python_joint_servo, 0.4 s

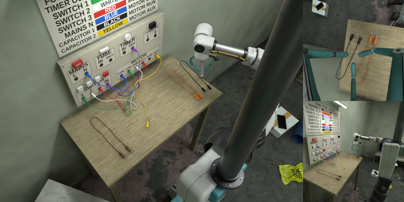R joints 70 82 -62 115 83 -103 -39, 459 -526 95, -8 -15 -99, 34 93 -17, 32, tips 0 -23 168, 19 11 168, -20 11 167. Torso joints 286. Base. Camera -17 295 1036, 44 -41 -80, -66 -75 1
arm.servo_j([1.228, 1.432, -1.087, 1.999, 1.448, -1.794, -0.680])
arm.gripper.move(0.032)
arm.move_thumb(0.000, -0.023, 0.168)
arm.move_index(0.019, 0.011, 0.168)
arm.move_middle(-0.020, 0.011, 0.167)
torso.move(0.286)
base.move(0.000, 0.000, 0.000)

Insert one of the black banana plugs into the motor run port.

arm.servo_j([1.230, 1.319, -1.110, 1.687, 1.615, -1.994, -0.054])
arm.gripper.move(0.033)
arm.move_index(0.019, 0.011, 0.167)
arm.move_middle(-0.020, 0.012, 0.167)
torso.move(0.285)
